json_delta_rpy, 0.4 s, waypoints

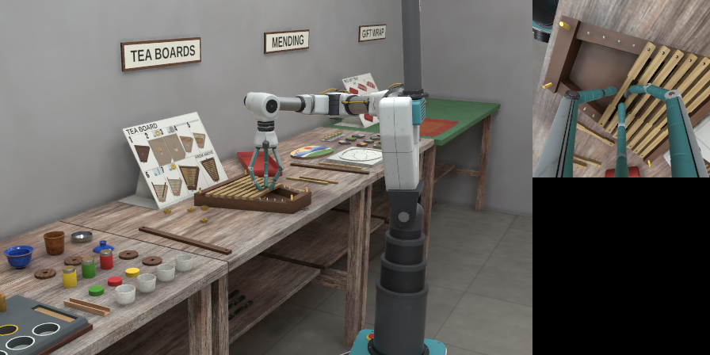R 512 -156 60, -1 -2 -100, 98 -19 0, 31, tips 0 -17 200, 21 13 199, -20 13 200. Base. Camera -212 1920 687, 32 -91 -26, -94 -33 1

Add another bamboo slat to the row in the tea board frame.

{"arm": {"position": {"x": -32.3, "y": -153.2, "z": 29.1}, "rotation": {"roll": -0.2, "pitch": -0.4, "yaw": -22.2}, "grip": 0.16, "thumb": {"thumb_x": 0.0, "thumb_y": -2.4, "thumb_z": 0.0}, "index": {"index_x": -3.2, "index_y": -2.4, "index_z": 0.0}, "middle": {"middle_x": 3.8, "middle_y": -2.8, "middle_z": 0.0}}, "base": {"forward": 0.1, "left": 0.0, "turn_left": 0.0}}
